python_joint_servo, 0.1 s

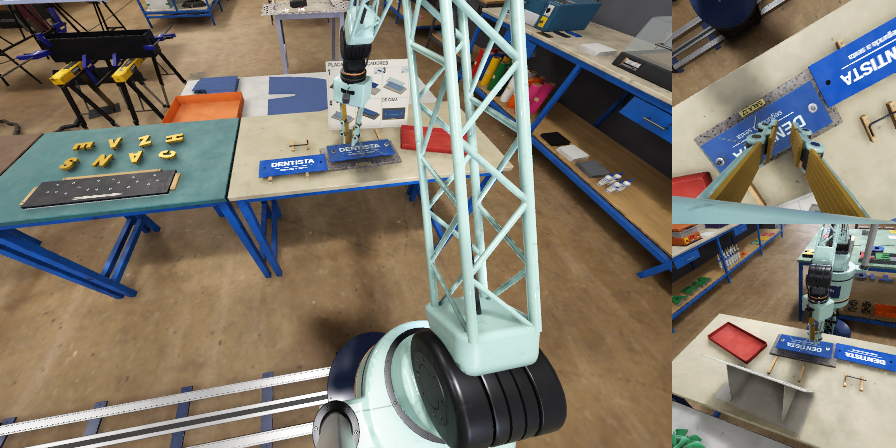R joints -1 45 87 0 48 38, 901 10 986, 0 -1 -100, 60 80 0, 27. Torso joints 146. Base. Camera 51 199 1565, 57 -9 -81, -15 -99 0
arm.servo_j([-0.013, 0.782, 1.518, -0.007, 0.839, 0.657])
arm.gripper.move(0.027)
torso.move(0.146)
base.move(0.000, 0.000, 0.000)

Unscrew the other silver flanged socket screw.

arm.servo_j([-0.030, 0.781, 1.520, 0.003, 0.837, 1.016])
